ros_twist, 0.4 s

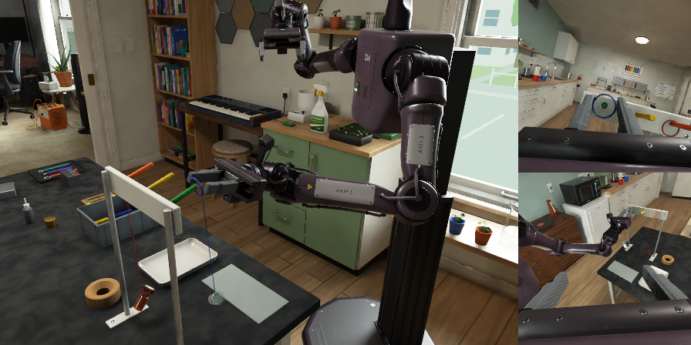R 365 -67 1333, 9 89 -44, 99 -12 -4, 110. L 575 477 1171, 67 70 27, 68 -71 17, 35. Camera 518 1134 1467, -7 -92 -39, -100 7 0

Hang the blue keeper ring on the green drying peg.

right_twist: {linear: {x: 0.000, y: 0.000, z: 0.000}, angular: {x: 0.00, y: 0.00, z: 0.00}}
right_gripper: {position: 0.110}
left_twist: {linear: {x: 0.055, y: 0.047, z: -0.021}, angular: {x: 0.00, y: 0.00, z: 0.00}}
left_gripper: {position: 0.001}
